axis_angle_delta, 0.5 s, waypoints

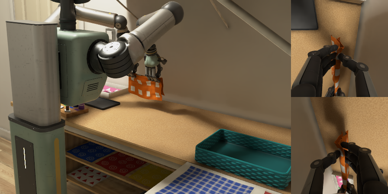R 629 -30 970, 34 -2 -94, -94 7 -34, 0, tips 0 -5 142, 23 12 146, 0 12 147, -23 13 146. L 634 140 968, 34 -2 -94, 94 -7 34, 0, tips 0 5 142, 23 -13 147, 0 -12 147, -23 -13 147. Base. Camera -809 -1030 1373, 77 57 -28, 60 -80 3

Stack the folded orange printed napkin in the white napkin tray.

right position: -0.9 -0.4 -0.1; gripper: 0.4; thumb: 0.0 -0.6 0.2; index: 0.0 -0.4 0.0; middle: 0.0 -0.1 -0.1; ring: 0.0 -0.4 0.0
left position: -0.9 -0.4 -0.1; gripper: 0.3; thumb: 0.0 0.6 0.3; index: 0.0 0.5 0.0; middle: 0.0 0.2 -0.1; ring: 0.0 0.5 0.0
base: 0.0 0.0 0.0
